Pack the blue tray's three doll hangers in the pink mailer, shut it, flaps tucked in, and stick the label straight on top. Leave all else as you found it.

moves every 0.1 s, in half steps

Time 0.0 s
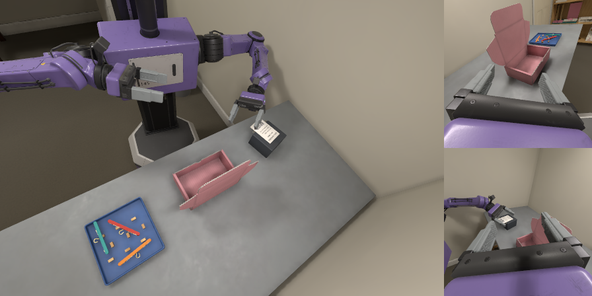C560 R477607355599511500504469405094e342625360 L544654363465528410416534543094e567654495

hold
L498500499
L488504497502506501500
L468508493503514499500
L445514491505526498500
L420522489508536497500
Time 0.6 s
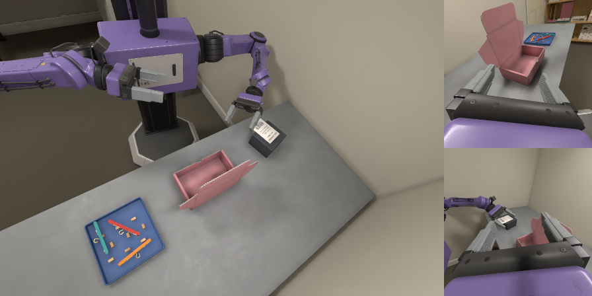C560 R477607355599511500504469405094e342625360 L539655362458529414420534550094e569653493

L397530492510548498500
L379536497512556497500
L370544508515564496500
L366550522516568494500
L371556535518572493500
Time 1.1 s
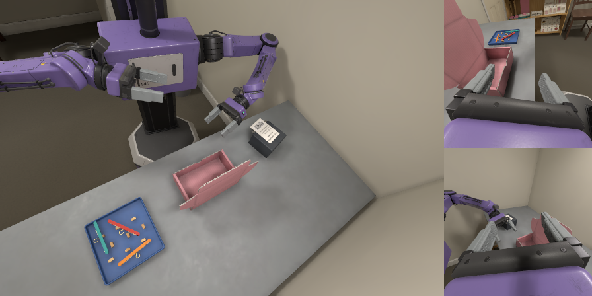C560 R477607355599511500504469405094e342625360 L515663363429538440448530580094e579644478

Re500502500 L386562546519570491500e532410387
L404564554519568491500e518390385
L432564555520560489500e504380392
L460562552520550489500e486372398
L485556544519540487500e471370406
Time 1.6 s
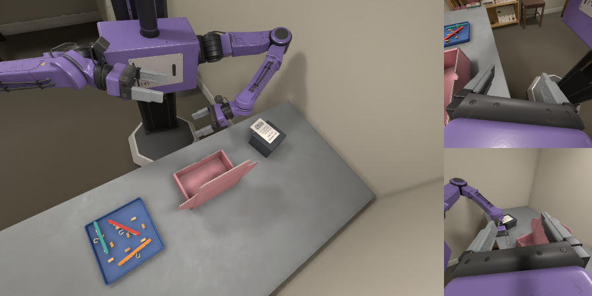C560 R477607355599511500504469405094e342625360 L498676373415548480488519597094e583624456

L508550532515530487500e456372415
L526540520511520485500e446378430
L542532510506510485500e438388442
L550522500504504486500e435398454
L553514493500500485500e437414464
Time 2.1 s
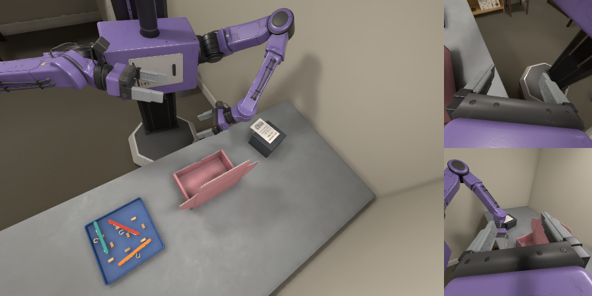C560 R477607355599511500504469405094e342625360 L503683376418556493501514599094e573601442

L551508489498498486500e442430472
L542504488497496488500e452446481
L531502490497496492500e464462487
L520500494498498495500e480478491
Le491488496
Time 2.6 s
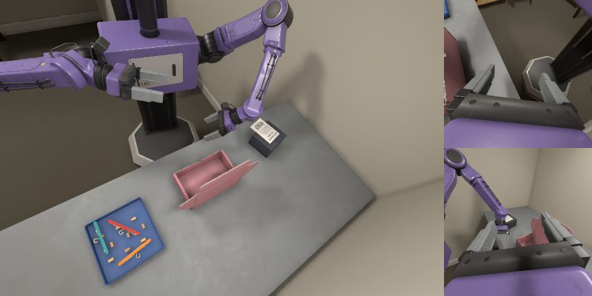C560 R477607355599511500504469405094e342625360 L511684374422562490500515599094e564590438

hold
hold
hold
R500496500 L500498500
R500486500e500488500 L500488500e500488500
R500472500e500472500 L500472500e500472500
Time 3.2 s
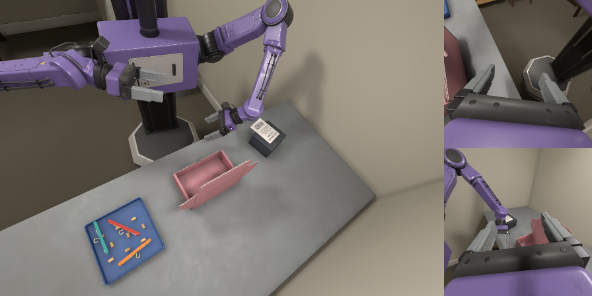C560 R477606355599511500504469405094e342625360 L512683374422562490500515599094e564590438

R500456500e500456500 L500456500e499454502
R499442502e500446500 L499440502e498444505
R499434502e503440499 L499434502e497438507
R500432500e503438499 L500432500e497438507
R500440500e500442500 L500440500e499442502
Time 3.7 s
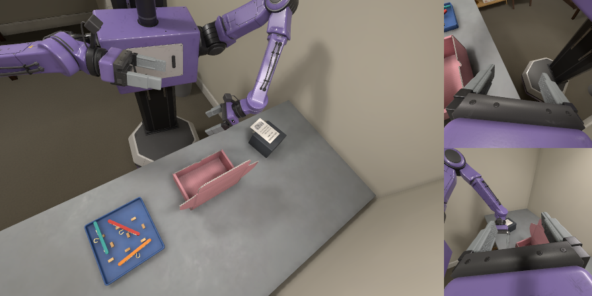C560 R477595355599511500504469405094e342615360 L511671374422562490500515599094e563579439

R500444500e500444500 L498444499e500444500
R500446500e500446500 L498446499e500444500
R500444500e500446500 L500444500e500444500
R500442500e500444500 L500442500e499444502
R500444500e500444500 L500444500e500444500
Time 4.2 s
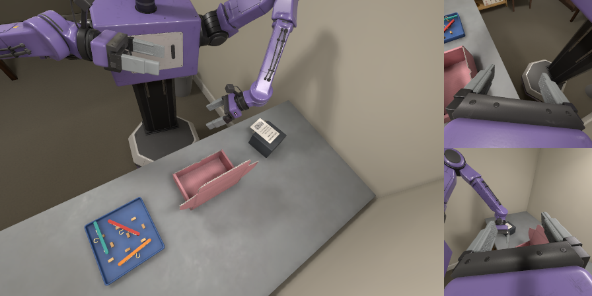C560 R477584355599511500504469405094e342604360 L511660374422562490500515599094e563568439

R500444500e500444500 L500444500e500444500
R500446500e500446500 L500446500e501444498
R500448500e499446502 L500450500e503446497
R500456500e497448501 L500458500e505450493
R500470500e497462501 L500470500e505464493
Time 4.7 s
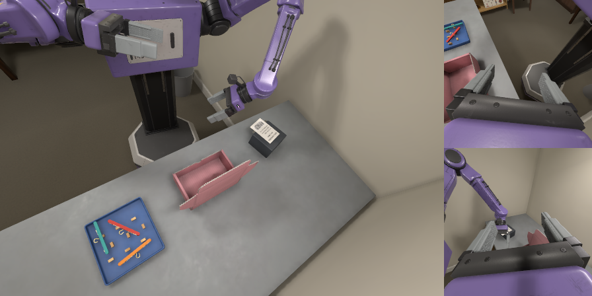C560 R477573355599511500504469405094e342593360 L511650374422562490500515599094e563557439

Le503478497
hold
hold
hold
B501500499
B505500489
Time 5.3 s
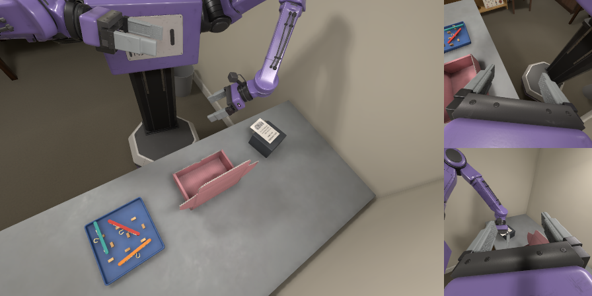C560 R477572355599511500504469405094e342590360 L511649374422562490500515599094e564555438

B511500473
R498500495 B517499460
B518499459
L498500495 B512500472
B505500494
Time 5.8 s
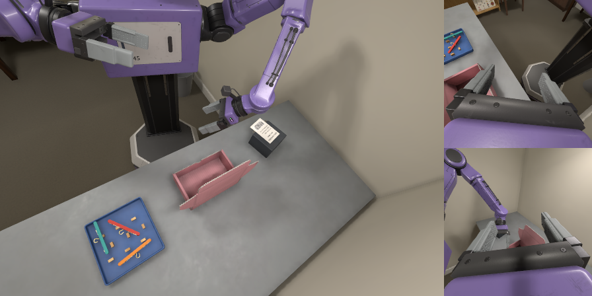C560 R468573344599511489493470405094e335590366 L505649360422562500511515598094e564555418

R503496511 L501496509 B501500516
B502500535
R506500502 B503500551
L503502497 B504500561
R503502497 L503502499 B505500565
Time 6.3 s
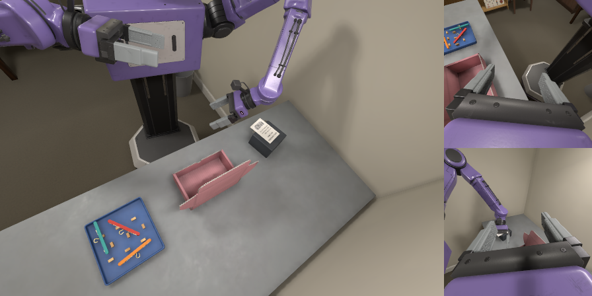C560 R481572347599511502506469405094e346590350 L515649367423562489498515599094e566555432

B505500562
B504500553
B502500539
B501500520
L497498498 B496500512
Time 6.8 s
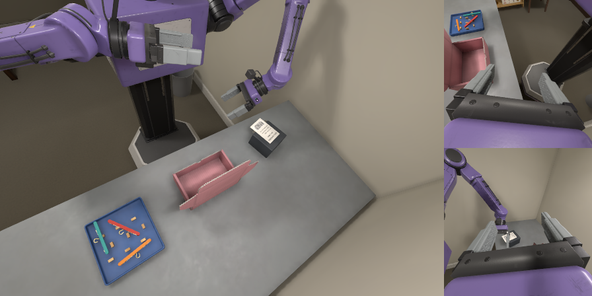C560 R497572353598511519521469407094e363590332 L527649378425562476482515597094e566555450

L497498498 B489500519
B482500531
B482500532
B489500520
R501500496
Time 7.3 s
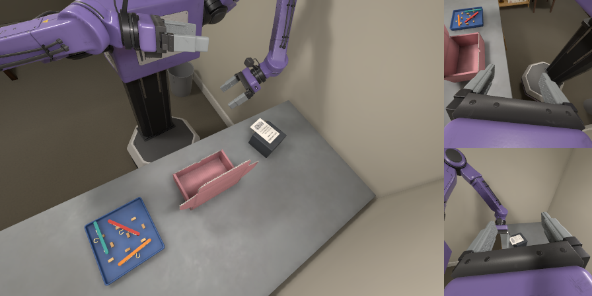C560 R499572363596511527529469409094e368590331 L527648390428562470474516595094e561555466

R501504486
hold
hold
hold
hold
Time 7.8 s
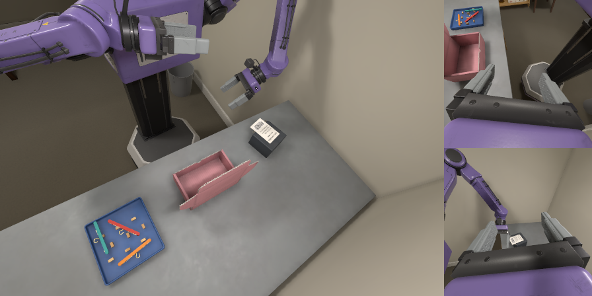C560 R499572362596511527529469409094e367590331 L527649390428562470474515595094e561555465

hold
hold
hold
hold
hold
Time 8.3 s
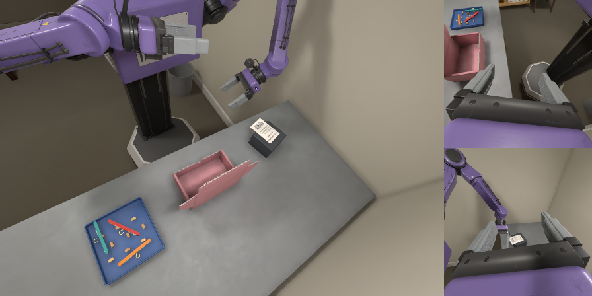C560 R499572362596511527529469409094e367590331 L527649390428562470474515595094e561555465

R500506484500504503500
R500524440501514508500
R491556369501530521500
R471600288504548537500
R432656220510564554500
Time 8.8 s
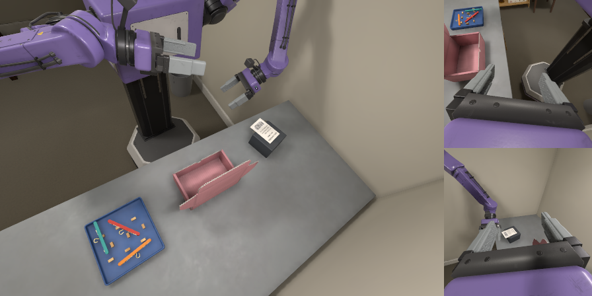C560 R498579346597519515520471406094e364593333 L527649390428562470474515595094e561555465

R375716179520576570500
R310766182530582584500
R254796222540580590500
R226794292547574588500
R232762367548564578500
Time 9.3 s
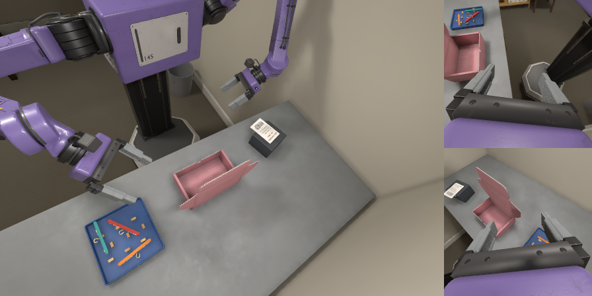C560 R464627289572566479480491402094e353605342 L527649390428562470474515595094e561555465

R278702427540548561500
R350630468528532541500
R419568488
hold
hold
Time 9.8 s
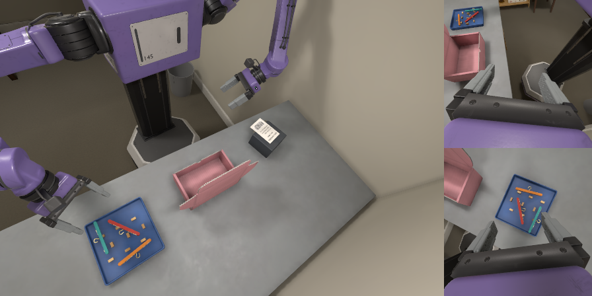C560 R435654279547586480461501408094e349609349 L527649390428562470474515595094e561555465

hold
hold
hold
R500542500499500502466 L533484475502478504500
R499584502499500502460 L567470449502456510500
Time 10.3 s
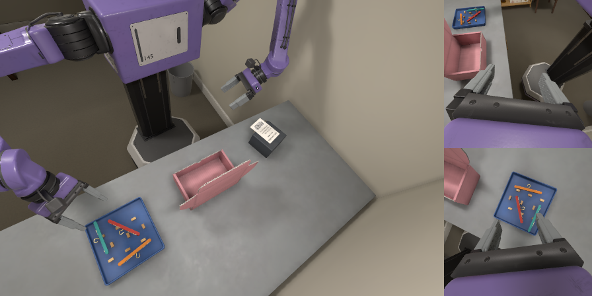C560 R434655279546587480460500408073e349609348 L528648389428562469472515595094e561555465

R499622502499500502460 L595456428504436514500
R499628502499500502472 L606452421506430515500
R499596502 L611450420506426515500
R499556502 L613450419506426515500
L614450420506426515500
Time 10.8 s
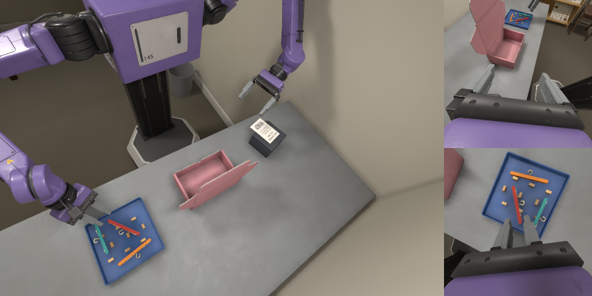C560 R434676279545587480460499408026e350609347 L550638373446557439428506569094e560555469

R499506502 L609452426506430515500
L581464448504448511500
L547480468501470506500
L519492487
hold
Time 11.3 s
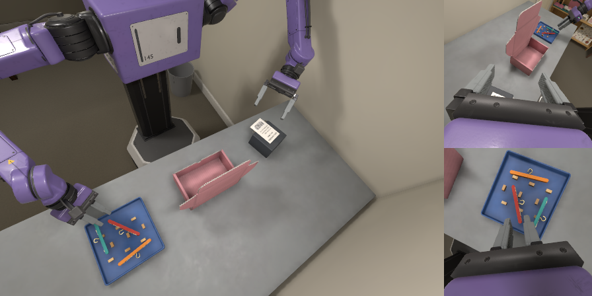C560 R434677279545587480460499408026e350609347 L563633364461556427412500547094e559553468

hold
hold
R516524493500498497500
R533546485498496496500
R540562483498494496500
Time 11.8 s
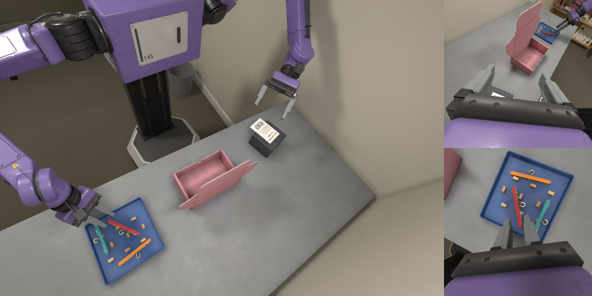C560 R436679279546587480461500408026e352608344 L563633365461556427412500547094e559553468

R537562483
R527552489
R516540493
R507526498
R503514500498500499474
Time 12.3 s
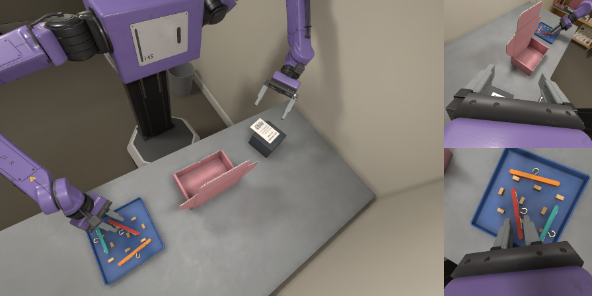C560 R441689276547586481463500407026e358606337 L563633364461556427412500547094e559553468

hold
hold
hold
R500496500
R500478500
R503454500
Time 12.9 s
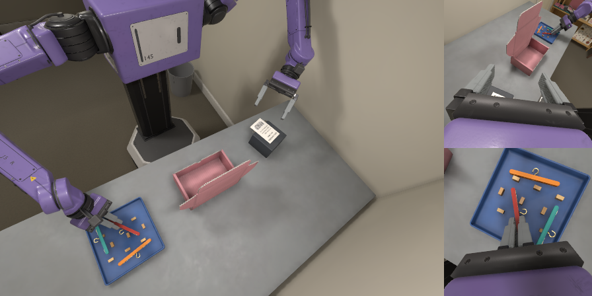C560 R442689276548586480463499407008e358606337 L563633364461556427412500547094e559553468

R513432506501510498500
R529424516500522497500
R553436530499542494500
R577454542498562490500
R593470550497574487500
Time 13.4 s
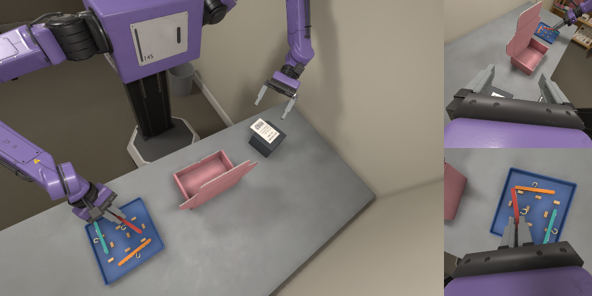C560 R448677280545585471446500416008e356606339 L563633364461556427412500547094e559553468

R602476555494582485500
R605480558494586485500
R607480559493588484500
R608480557492590481500
R609482556492590481500
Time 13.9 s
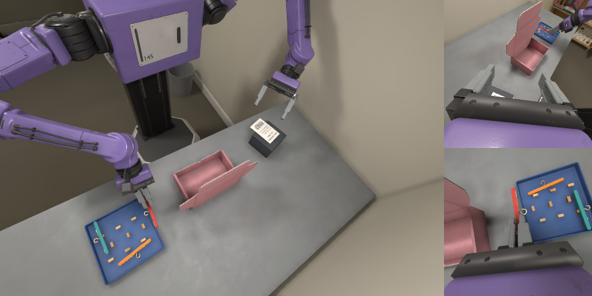C560 R468673291528580447409504458008e374600325 L563633364461556427412500547094e559553468

R611484554494590482500
R611488554493590484500
R614492554494590485500
R616496551494590485500
R619500550494590485500
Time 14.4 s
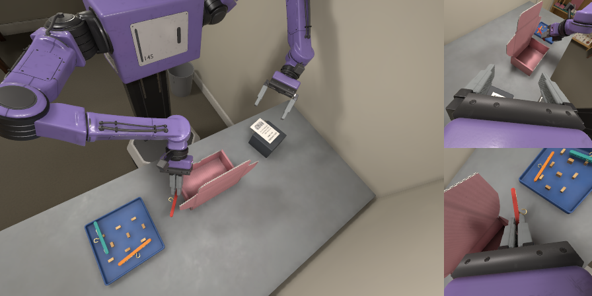C560 R488671300503576435402514512008e416596317 L563633364461556427412500547094e559553468

R623504549494588485500
R624506547495588483500
R623508546495586483500
R593506537497566487500
R557502526
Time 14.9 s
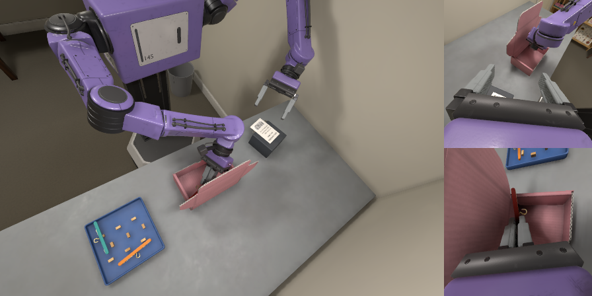C560 R514672309469575442431524568008e452603330 L563633364461556427412500547094e559553468

hold
R504498501500504497500
hold
hold
R501532498
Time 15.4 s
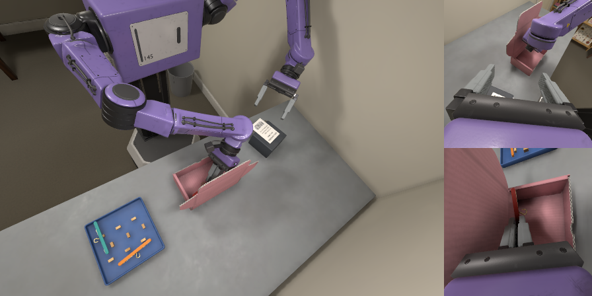C560 R516672311467576444436526573008e455604333 L563633364461556427412500547094e559553468

R501564498
R500586497
R500588497
R500576497
R500558500
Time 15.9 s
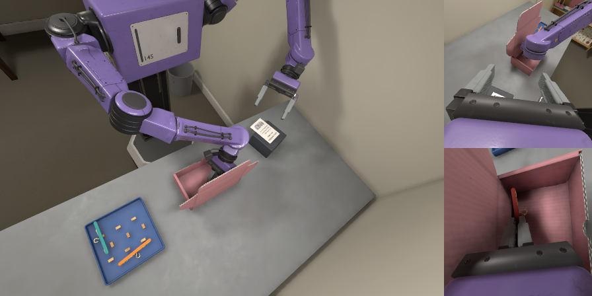C560 R516686311466576444436525573008e457613335 L563633364461556427412500547094e559553468

R500536500
R500518500500500500512
hold
hold
hold
R499496502
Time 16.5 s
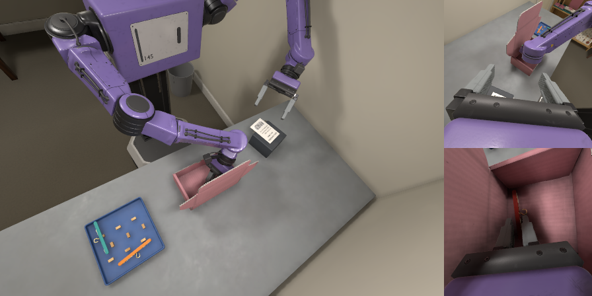C560 R516691310466576444436525573020e458616336 L563633364461556427412500547094e559553468

R495470506504498498500
R486440514508492499500
R467410528520480501500
R445398535526468506503
R423404525527452514500
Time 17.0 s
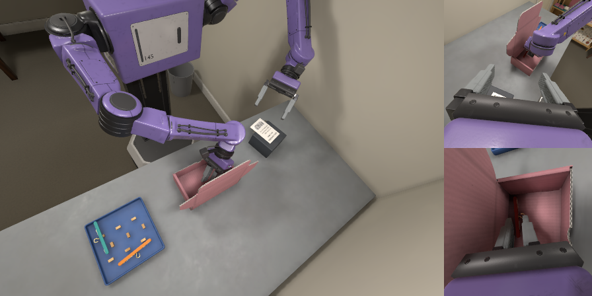C560 R513680314471580448430520569023e451607329 L563633364461556427412500547094e559553468

R407418504524440522500
R392442474514432524500
R384462452507430523500
R378482437499434517500
R374496426494438513503
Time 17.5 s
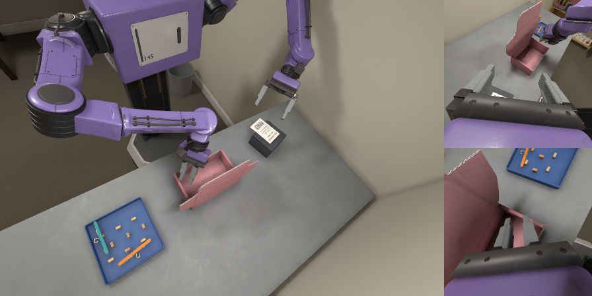C560 R493668309483581444406503533023e425595319 L563633364461556427412500547094e559553468

R371508421491442508500
R371514418489444504500
R371518418489446501500
R371522415487446500500
R371522415486446499500
